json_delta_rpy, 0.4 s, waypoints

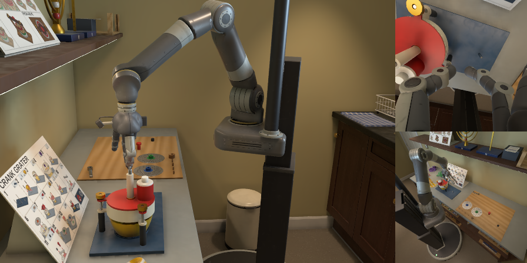R 394 445 213, 1 0 -100, 57 -82 0, 15, tips 0 -22 174, 30 119 162, 0 16 176, -30 122 159. Base. Camera -135 1535 672, 24 -93 -28, -96 -26 3

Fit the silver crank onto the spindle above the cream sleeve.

{"arm": {"position": {"x": 108.1, "y": -87.7, "z": -43.6}, "rotation": {"roll": -0.1, "pitch": 0.0, "yaw": -0.5}, "grip": 0.16, "thumb": {"thumb_x": 0.0, "thumb_y": -2.9, "thumb_z": 0.9}, "index": {"index_x": 0.0, "index_y": 5.7, "index_z": -4.7}, "middle": {"middle_x": 0.0, "middle_y": 6.4, "middle_z": 2.1}, "ring": {"ring_x": 0.0, "ring_y": 2.1, "ring_z": -2.1}}, "base": {"forward": 0.1, "left": 0.0, "turn_left": 0.0}}
